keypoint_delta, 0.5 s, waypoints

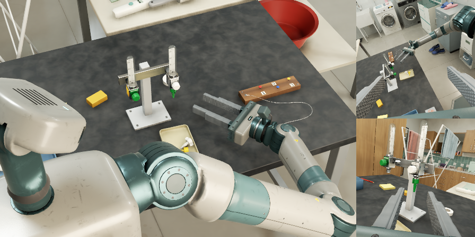R 57 1187 1205, -84 0 54, 54 0 84, 46. L -475 745 917, 84 52 17, 13 11 -99, 128. Camera 1329, -1 72 70, 100 1 0

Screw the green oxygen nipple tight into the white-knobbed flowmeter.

done
